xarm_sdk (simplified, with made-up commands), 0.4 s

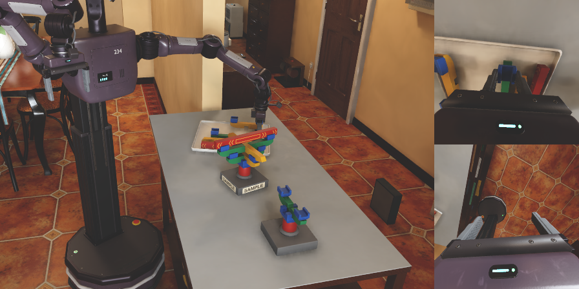R 409 -305 496, 0 1 -100, 0 -100 -1, 110. L 410 633 68, -1 0 -100, 67 -75 0, 37. Base. Camera 1642 -834 977, -64 61 -46, 68 73 2
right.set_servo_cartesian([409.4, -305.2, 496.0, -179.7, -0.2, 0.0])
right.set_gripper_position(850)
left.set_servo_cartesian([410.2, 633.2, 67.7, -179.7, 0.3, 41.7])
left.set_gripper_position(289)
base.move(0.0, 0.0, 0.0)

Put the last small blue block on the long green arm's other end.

right.set_servo_cartesian([409.3, -305.3, 496.0, -179.7, -0.1, 0.0])
left.set_servo_cartesian([410.1, 631.7, 59.3, -179.7, 0.3, 41.7])
left.set_gripper_position(0)
base.move(0.1, 0.0, 0.0)
